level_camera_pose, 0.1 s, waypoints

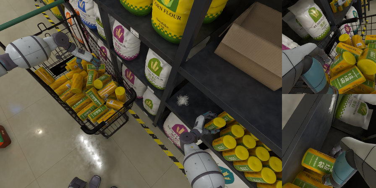R 473 881 244, 98 21 1, -1 0 100, 53, tips 21 22 153, 30 95 154, 6 95 154. L -354 842 641, -4 100 -2, -100 -4 -3, 90, tips 21 -3 153, 30 -113 154, 6 -113 154. Base. Camera 1675, 1 89 46, 100 -2 0
R618720311598521501499500600053t500500500i500500500m500500500 L411711410496600498400496497090t500500500i500500500m500500500 B500500500

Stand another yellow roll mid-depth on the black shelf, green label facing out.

R621720311598521501499500600039t501519497i500487498m500495499 L411713410496600498400496497086t500496500i500504500m500503500
